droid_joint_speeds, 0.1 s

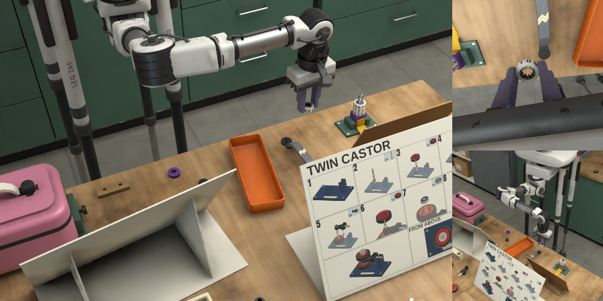R joints 16 107 -88 100 108 -90 85, 651 290 137, -1 0 -100, -2 -100 0, 29. Torso joints 587. Base. Camera 1541 -425 1055, -64 34 -69, 50 86 -3

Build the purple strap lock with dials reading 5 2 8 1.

[-0.81, -0.02, -0.10, -0.83, -0.03, -0.06, -0.39, 1.00, -0.008, 0.000, 0.000, 0.00]
